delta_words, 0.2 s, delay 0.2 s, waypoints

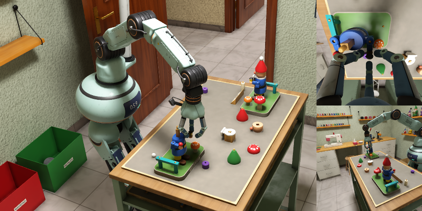R 45 977 1394, -7 100 4, 87 4 49, 28, tips 0 -22 147, 19 11 147, -19 11 147. Base. Camera 1126, -5 52 86, 100 9 0

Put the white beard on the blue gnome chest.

R right 16 up 49 away 12 tipaway 0 open 8t500494500i505503500m495503500 B500500500
